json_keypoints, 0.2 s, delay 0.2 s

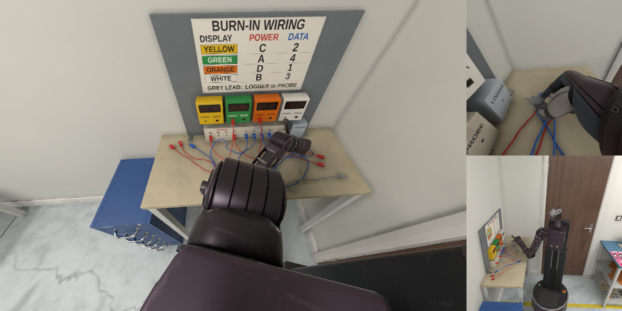R -127 -605 87, -4 -70 -71, -100 5 1, 4, tips 15 27 104, 13 50 105, 6 38 53, -8 36 47, -18 35 43. Base. Head -78 52. Camera 65 -76 606, 13 -60 -79, -98 -21 0
{"arm": {"points": [-121.8, -520.6, 171.8, -115.1, -605.8, 86.6, -139.0, -604.5, 86.9], "thumb": [14.6, 27.1, 104.2], "index": [13.1, 49.7, 105.2], "middle": [5.7, 37.6, 52.9], "ring": [-8.3, 36.1, 47.0], "little": [-18.0, 34.8, 42.8]}, "base": [0.0, 0.0, 0.000], "head": [-1.360, 0.909]}

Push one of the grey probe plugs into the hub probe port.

{"arm": {"points": [-94.1, -559.3, 148.6, -64.4, -639.6, 64.0, -83.8, -644.3, 64.0], "thumb": [15.6, 48.1, 96.2], "index": [17.5, 29.3, 95.6], "middle": [5.6, 37.6, 52.9], "ring": [-8.4, 36.3, 47.0], "little": [-17.7, 34.8, 42.8]}, "base": [0.0, -0.1, 0.000]}
